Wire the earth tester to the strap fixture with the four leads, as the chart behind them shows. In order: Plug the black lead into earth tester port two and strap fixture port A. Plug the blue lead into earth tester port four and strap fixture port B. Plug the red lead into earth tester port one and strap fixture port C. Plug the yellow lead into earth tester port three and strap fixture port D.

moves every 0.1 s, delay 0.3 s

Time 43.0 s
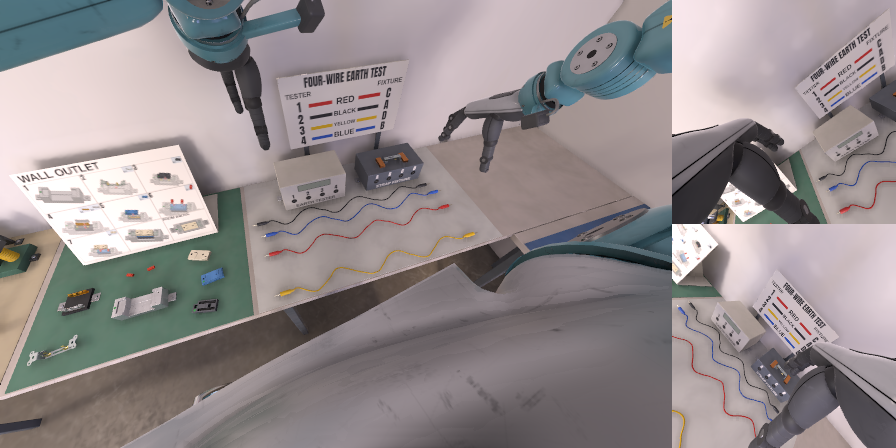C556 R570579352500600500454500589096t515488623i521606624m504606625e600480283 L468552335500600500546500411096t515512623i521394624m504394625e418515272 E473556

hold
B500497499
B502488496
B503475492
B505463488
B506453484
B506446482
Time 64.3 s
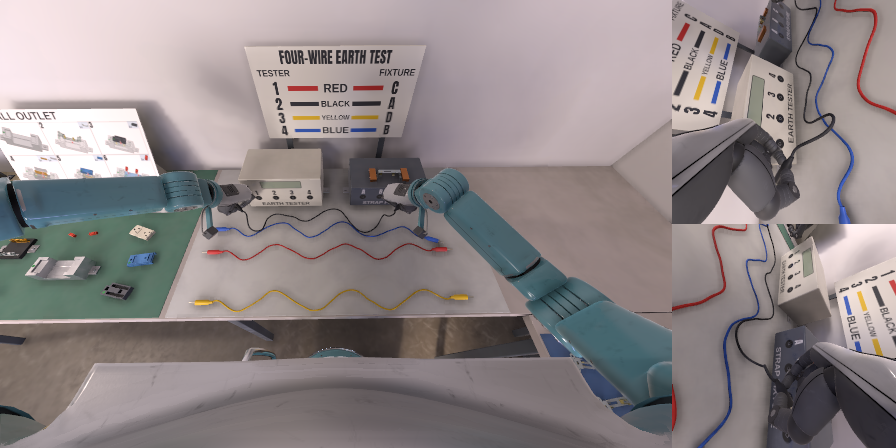C556 R545630354530590531419507558002t518534606i519557608m507545562e595593271 L432631352467591526425492434002t517466606i518443608m507456563e385547281 E499556

R476503501498483499500 L524502500498518501500
R476503502498483499500 L523504501498518501500
R477505502499484499500 L522505502498518500500e522488519
R479507502499485500500 L520507504499516500500e523492518
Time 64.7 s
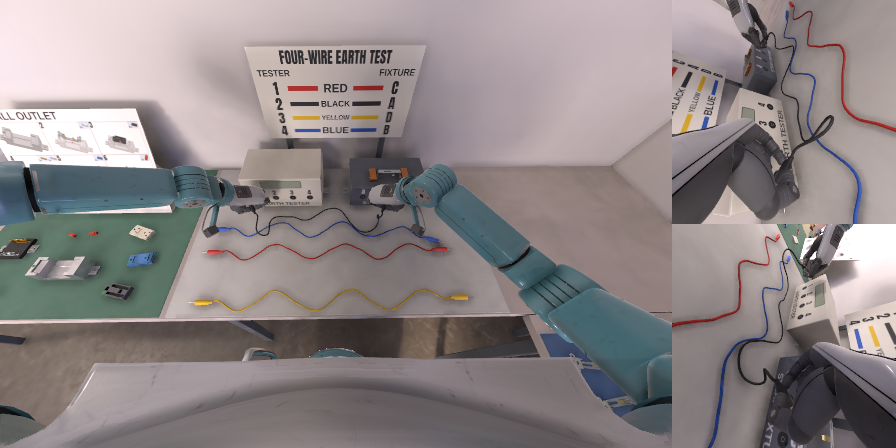C556 R534631354523591536407509536002t518534606i519557608m507545562e592591277 L443631352474591532410490457002t517466606i518443608m507456563e390543287 E499556

R482509503499485500500 L516509506499515501500e519503514
R486511504499486499500 L513511508499515501500e510517505
R492512505499486499500 L509512507499514500500
R495510504499489500500 L504510504499511500500i501506497m500499499
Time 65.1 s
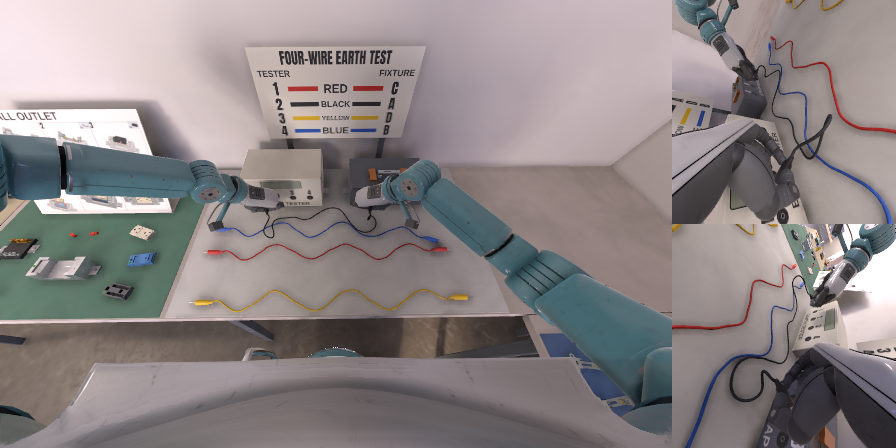C556 R525634355515591539402511514002t518534606i519557608m507545562e587590282 L451634354481592536403488480002t517466606i518443608m507456563e399540294 E499556

R499507503500494500500 L501507502499507500500t501494497i502507496
R500504502 L500504501t501495498i501506497
R500502500500499500500 L500502500i501504497
L500500500501500500500t500496498
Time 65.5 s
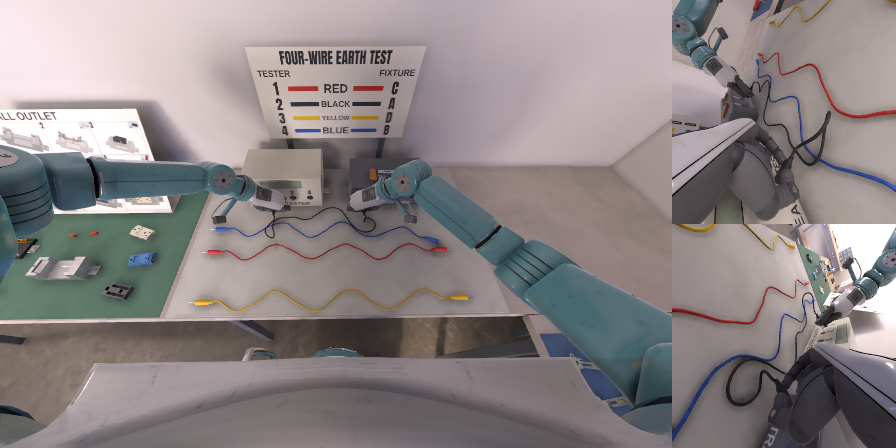C556 R522638357510591540401512498002t518534606i519557608m507545562e584588285 L454638356487592537401488496002t517466606i519443608m507455563e400550293 E499556

R500500500
hold
hold
L500500501
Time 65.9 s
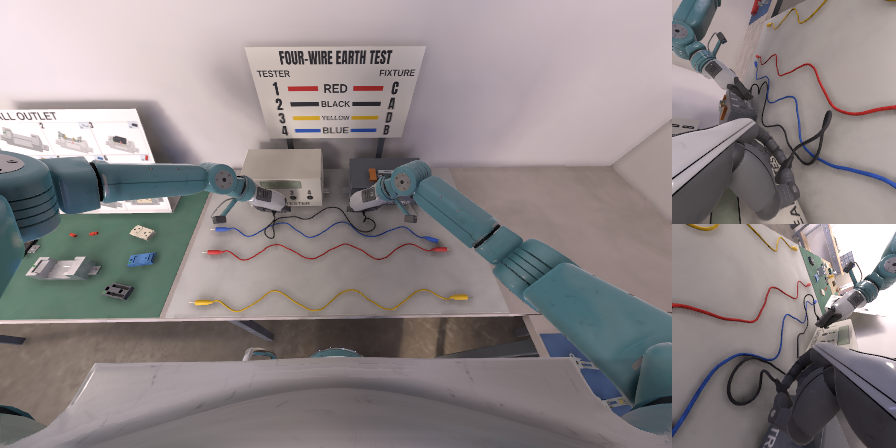C556 R522639357510591540401512497002t518534606i519557608m507545562e583588285 L454639356487592537401488496002t518466606i519443607m507455562e400551293 E499556

R499500504 L500499503
R499499507t500504499i501494497 L501499505
R499499507 L501500505
R500500505 L501500504
R500500504 L500500503
